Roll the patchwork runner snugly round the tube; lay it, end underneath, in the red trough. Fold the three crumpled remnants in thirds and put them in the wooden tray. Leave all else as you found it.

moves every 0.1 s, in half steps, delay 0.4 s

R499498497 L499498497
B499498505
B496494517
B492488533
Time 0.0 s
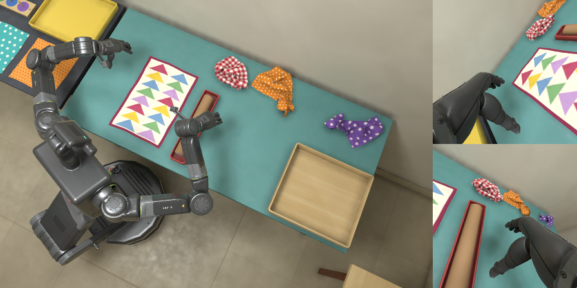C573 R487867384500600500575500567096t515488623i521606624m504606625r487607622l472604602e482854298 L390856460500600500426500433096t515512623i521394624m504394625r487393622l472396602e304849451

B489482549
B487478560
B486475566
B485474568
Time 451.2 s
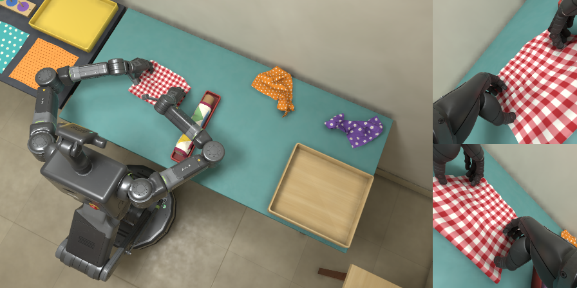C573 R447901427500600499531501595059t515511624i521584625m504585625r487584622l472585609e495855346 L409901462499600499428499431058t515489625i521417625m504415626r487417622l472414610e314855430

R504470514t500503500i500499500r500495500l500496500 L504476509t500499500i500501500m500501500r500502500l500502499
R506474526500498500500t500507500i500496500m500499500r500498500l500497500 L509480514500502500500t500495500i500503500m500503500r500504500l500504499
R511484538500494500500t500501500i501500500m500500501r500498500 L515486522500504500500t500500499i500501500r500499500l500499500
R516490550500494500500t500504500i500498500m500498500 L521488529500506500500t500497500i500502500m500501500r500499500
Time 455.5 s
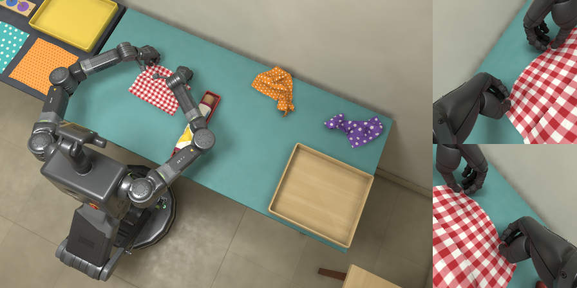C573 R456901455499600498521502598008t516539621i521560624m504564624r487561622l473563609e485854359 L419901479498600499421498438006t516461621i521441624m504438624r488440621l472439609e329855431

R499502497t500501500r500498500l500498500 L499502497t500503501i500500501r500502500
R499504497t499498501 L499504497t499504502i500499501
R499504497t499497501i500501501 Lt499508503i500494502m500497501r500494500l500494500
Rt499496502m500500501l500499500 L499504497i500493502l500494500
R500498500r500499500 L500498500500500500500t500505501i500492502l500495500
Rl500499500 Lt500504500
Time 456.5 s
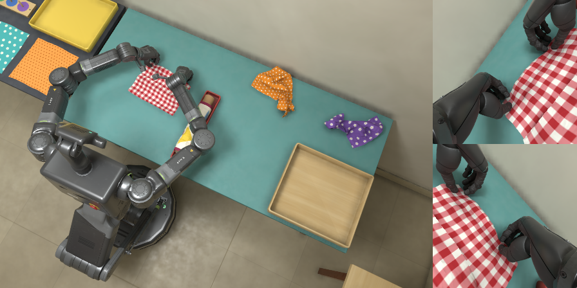C573 R456901455499600498521502598007t515538623i521558624m504560625r487557622l473558609e484854359 L419901478499600499421498438013t515467624i521440625m504438625r488438621l473436609e329855431

Rt500499500
hold
Lt500498500i500502500m500502500r500502500l500502500
Rt500498501i500501501r500502500l500502500 L497502496t500496499m500501500r500505500l500505500
R500502496i500503501m500501501r500504500l500504500 Lt501492498i500505499m500502499r500505500l500505500
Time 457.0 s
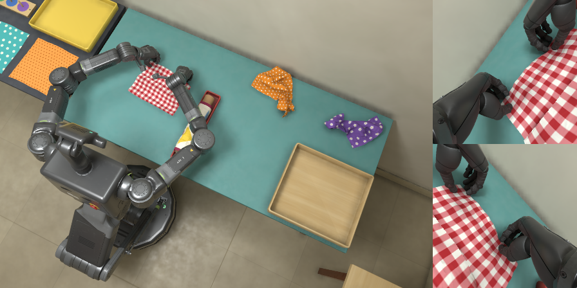C573 R456901455499600498521502598006t515537623i521557624m504559625r487554622l472556609e484854359 L419901479499600499421499438016t515469624i521436625m504438625r488437622l473435609e329855431

R499502493t500502499i500501500m500499500r500500499l500501500 L496502495t500498500i500505500m500502500r500502500l500501500
Rt501507498i500497499m500498499l500498500 L496502495t500499500i500501500m500501500r500502500l500502500
R498504495t501510497i500495499m500497499r500497500 L496502495t499502501i500501500m500501500r500501500l500501500
R498504495 L496502495t500498501i500505500m500505500r500504500l500505500
Li500504500r500505500l500506500
R499504493m500499500 L496502495t500495500i500505500m500505500r500505500l500506500
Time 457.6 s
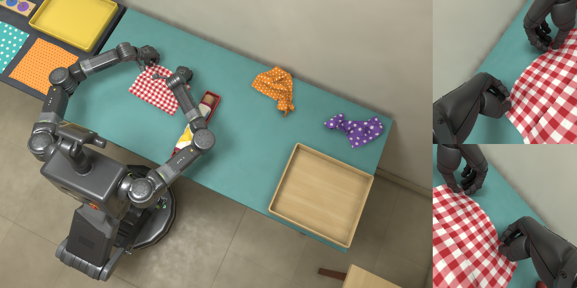C573 R456901454499600498521502598007t515537624i521558625m504560625r487557622l472559609e485854359 L419901478499600499421499438007t516463623i521440625m504440625r488442622l473440609e329855431

Ri499495499m500499500l500499500 Lt500494500i500505500m500505500r500505500l500506500
Ri499495498r500499500 Li500505500m500505500r500505500l500505500
Rt500504499m500499500 L498504499t500494500i500506499m500505500r500504500
Lt500494500i500506499m500505500
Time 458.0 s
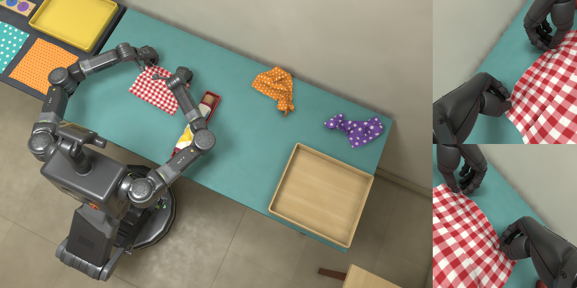C573 R456901454499600499521501598000t516544622i521557625m504557624r487554622l472556609e485854359 L418901478499600499421499438004t515463625i521444625m504444625r487446622l472444610e328855431

Lt500496498i500503499m500501499
Lt501489496i499508497m500504498
Rl500499500 Lt501484494i499510496m501505498
L498502499
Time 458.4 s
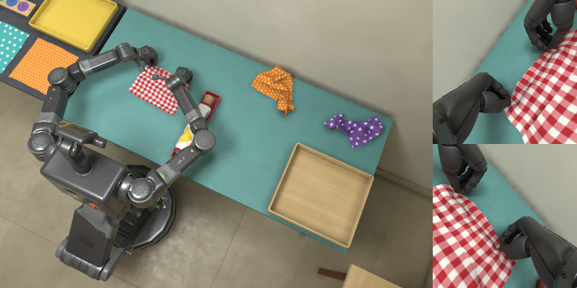C573 R456901454499600499521501598000t516545622i521557625m504556624r487553622l472555609e485854358 L418901478499600499421499438000t515458625i521448626m504450625r487452622l472451610e328855431

hold
hold
hold
R499500497 L497500501
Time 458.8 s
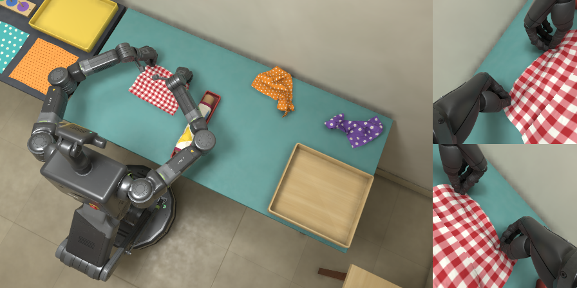C573 R456901454499600499521502598000t515545622i521556624m504556624r487553622l472555609e485854358 L418901478499600499421499438000t515458625i521451625m504453625r487453622l472451610e328855431

R499498497 L497496501
R499494497 L499490502
R499488497 L500484500
R499484497 L500478500t502488497i499504499m500500499r500498500l500497500
R499482497i500496499m500499500 L500480500t501494498i499500500m500498500r500497500
R497482496 L501482503t501504499i500492502m500492500r500492500l499489501
R497482496r500499500 L501484503t501500499i499500500m500499500r500499500l500498500
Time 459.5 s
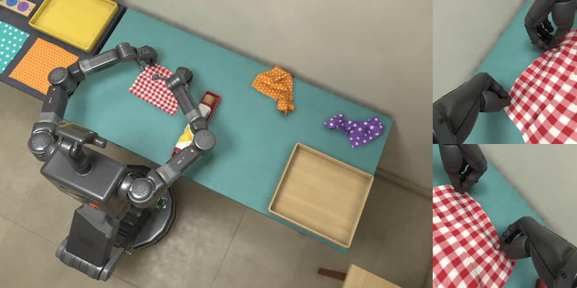C573 R456901453499600498521502598000t515545622i521556624m504556624r487553622l472554609e485854358 L418901478498600499421498438000t514458625i521451625m505453625r487453622l472451610e328855431

R497482496t501504499 L500482504t500503499i500496500m499495500r500495500l500495500
R497482496 L500482504t501500499i500496500m499498500r500498500l501500499
R497484496i500496499 L500484504t501505500i500496499m500492500r500492500l500495499
R500486496m500498499l500499500 L501486503t501500500i500496500m500499500r500499500l501499500
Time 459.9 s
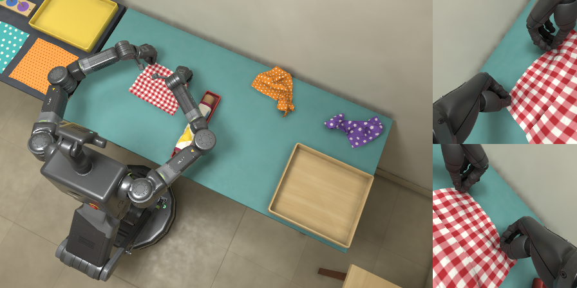C573 R456899453499600498521502598000t515545622i521555624m504556625r487553622l472554609e485853358 L418898479498600499421498438000t515459625i521449626m505450625r487449622l472447610e328854431

R500488496r500499500 L501490503t500505500i501489500m500495500r500495500l500494500
Rt501505498 L500492500t500509500i501487500m500491500r500491500l501492500
Ri500495498 Lt500515500i500484500m500486500r500485500l501489500
R498496499 L498496499t500514500i500487500m500486500r500490500l500489500
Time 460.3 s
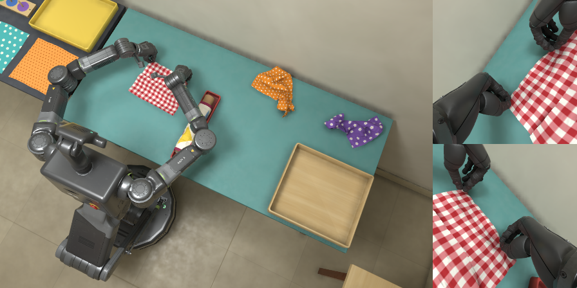C573 R455895453499600498521502598000t515545622i521555625m504556625r487552622l472554609e486852358 L418895480498600499421498438001t515462624i521448626m504445625r487444622l472443609e329852431

Lr500492500l500490500
Ri499496499
Lr500497500
hold
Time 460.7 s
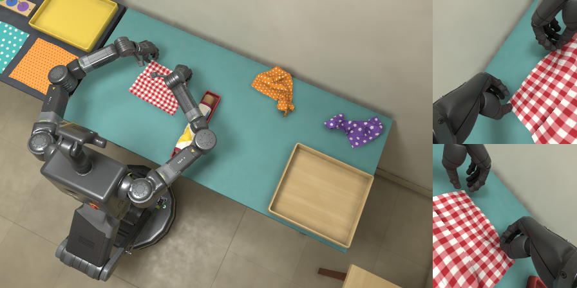C573 R455894453499600498521502598000t515545622i521555625m504555624r487551622l472553609e486851358 L419893480498600499421498438022t515472625i521434626m504434625r487434622l473434609e330852431

hold
hold
hold
R498496495
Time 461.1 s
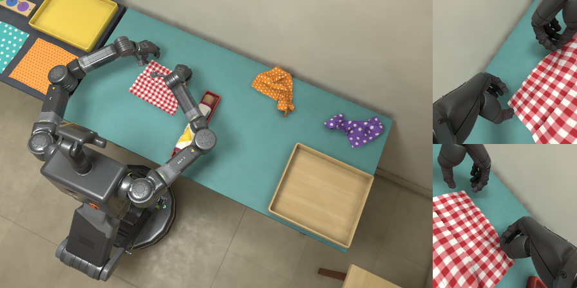C573 R455894453499600498521502598000t515545622i521555625m504555624r487551622l472553609e486851358 L418893481498600499421498438040t515480624i521426626m504426625r487425622l473424609e330852431

R498492492
R497486489
R493484487
R493482487
R493482487
R493480487
R492482485
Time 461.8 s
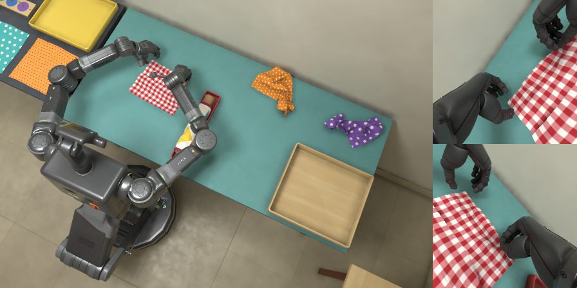C573 R455893451499600498521502598000t515545622i521555625m504555624r487551622l472553609e486851358 L418893481498600499421498438040t515480624i521426626m504426625r487425622l473424609e330852431

R493484487
R495486488
R496488491
R497490494
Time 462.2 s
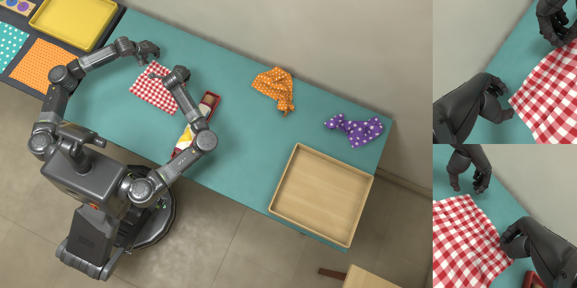C573 R453889449499600498521502598000t515545622i521555625m504555624r487551622l472553609e487849357 L418893481498600499421498438040t515480624i521426626m504426625r487425622l473424609e330852431

hold
hold
hold
R499498497 L510498494498500504500
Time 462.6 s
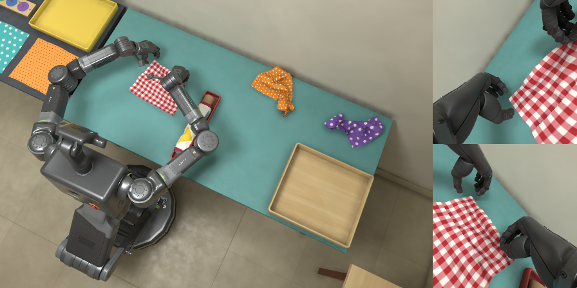C573 R453887447499600498521502598000t515545622i521555625m504555624r487551622l472553609e488848356 L418893481498600499421498438040t515480624i521426626m504426625r487425622l473424609e330852431

L523500492494500508500
L538500489488500514500
L546502486486500517500
L548504483485500519500
L544504481485500519500
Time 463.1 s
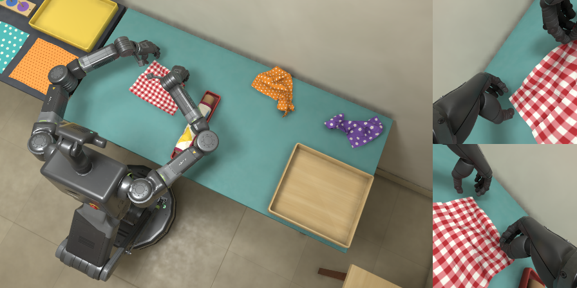C573 R452887447499600498521502598000t515545622i521555625m504555624r487551622l472553609e488848356 L419893480498600499421498438040t515480624i521426626m504426625r487425622l473424609e330852431

L533508477491500513500
L522512476
R496498498 L511516476
L506516476
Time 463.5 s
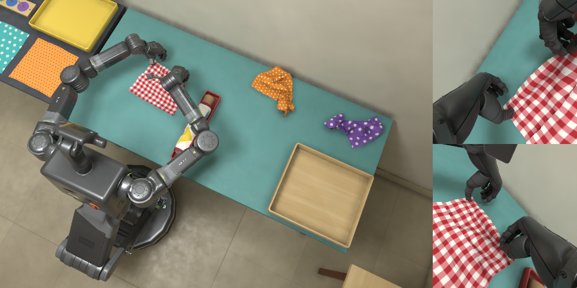C573 R453887447499600498521502598000t515545622i521555625m504555624r487551622l472553609e488848356 L427894478487599489422483439040t515480624i521426626m504426625r487425622l473424609e347848429

L500512475
L495508475
L489502478
L486498479e477498508
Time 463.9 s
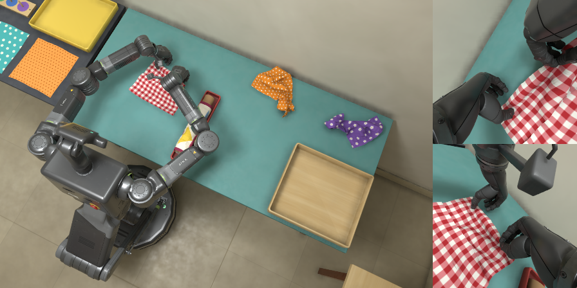C573 R453887447499600498521502598000t515545622i521555625m504555624r487551622l472553609e488848356 L432897473481597485424476440040t515480624i521426626m504425625r487425622l473424609e355848426

L485496478
L485496478
L483498484
L482498495
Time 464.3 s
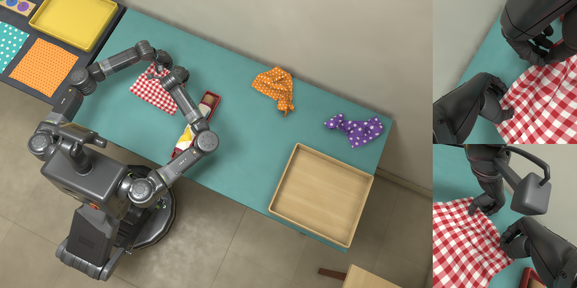C573 R452887447499600498521502598000t515545622i521555625m504555624r487551622l472553609e488848356 L432899469481597485424476440040t515480624i521426626m504425625r487425622l473424609e352850427

L481498506
L479498514
L477498517
L477496517
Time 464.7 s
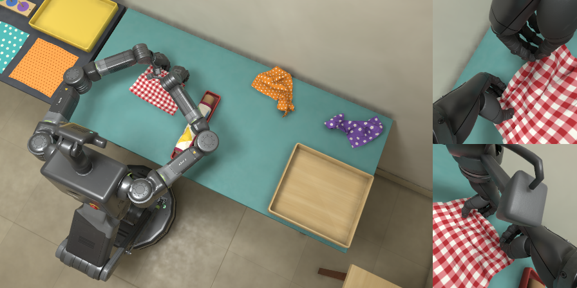C573 R452887447499600498521502598000t515545622i521555625m504555624r487551622l472553609e488848356 L429899465481597485424476440040t515480624i521426626m504425625r487425622l473424609e346850429

L479498518
L479498518
L482498517
L483496516
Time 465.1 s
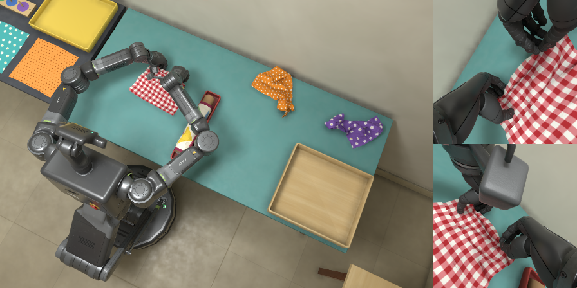C573 R452887447499600498521502598000t515545622i521555625m504555624r487551622l472553609e488848356 L425899468481597485424476440040t515480624i521426626m504425625r487425622l473424609e343850430

L487498511
L490498506
L495498502
hold
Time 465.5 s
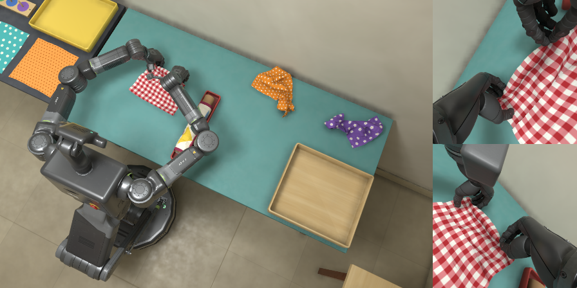C573 R452887447499600498521502598000t515545622i521555625m504555624r487551622l472553609e488848356 L422899471481597485424476440040t515480624i521426626m504425625r487425622l473424609e341850430

hold
L502496496501500498500t500496500i500504500m500503500r500503500l500502500
L503494495505500496500t500494500i500506500m500508500r500505500l500507500
L505494496506500494500i500506500m500505500r500505500l500504500
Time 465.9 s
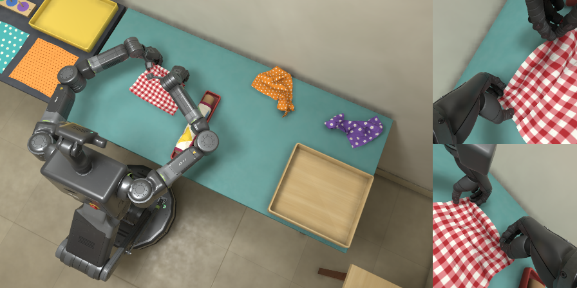C573 R452887447499600498521502598000t515545622i521555625m504555624r487551622l472553609e488848356 L420899473481597485424476440040t515480624i521426626m504425625r487425622l473424609e340850430

L504496497506500494500t500493500i500508500m500506500r500507500l500506500
L505496498506500494500t500490500m500505500r500510500l500505500
L506494501506500494500t500496500i500507500m500505500r500505500l500505500
L507494499503500495500t500496500i500507500m500505500r500506500l500505500
L504494500503500495500t500496500i500507500m500505500r500506500l500505500
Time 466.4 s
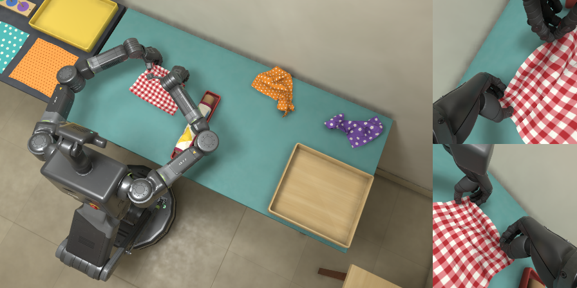C573 R452887447499600498521502598000t515545622i521555625m504555624r487551622l472553609e488848356 L420899473483598487423479440029t515475624i521431626m504431625r487430622l473429609e339851430

L503496499i500507499m500505500l500505500
Lt500495500i500507499m500505500r500506500l500505500
Lt500495500i500506500m500505500r500506500l500505500
Lt500495500i500505500m500505500r500506500l500505500
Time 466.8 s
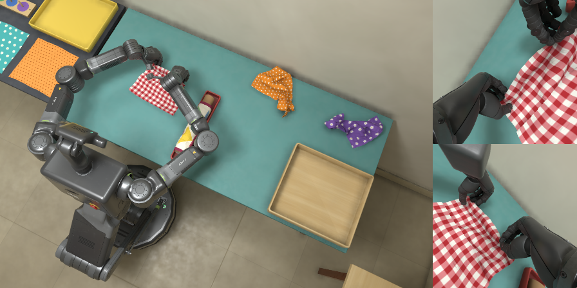C573 R452887447499600498521502598000t515545622i521555625m504555624r487551622l472553609e488848356 L422898474487599490422484439015t515468625i521440626m504437625r487438622l472435609e338851430

Lt500494500i500505499m500505500r500506500l500506500
Lt500493500m500506500r500505500l500506500
Lt500492499m500506500l500506500
Lt501494498m500501499
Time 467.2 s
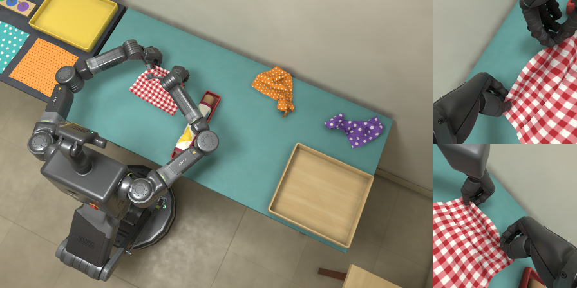C573 R452887447499600498521502598000t515545622i521555625m504555624r487551622l472553609e488848356 L423898474489599491422486439002t515463625i521448626m504444625r487446622l472441609e338852430

Lt501489496i499507497m501502498
Lt502485495i498509497m501503498
Lt502483494i498510496m500504498
hold
